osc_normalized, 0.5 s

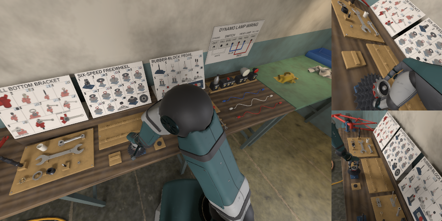R 332 392 85, 2 2 -100, 59 81 3, 35, tips 15 11 125, 16 77 125, 6 45 63. Base. Camera 17 181 796, 64 7 -77, 10 -99 0

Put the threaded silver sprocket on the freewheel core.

[0.000, 0.000, 0.000, 0.000, 0.000, 0.000, 0.13, -0.006, -0.085, 0.005, -0.005, 0.098, 0.007, 0.000, -0.003, 0.026, 0.000, 0.000, 0.000]
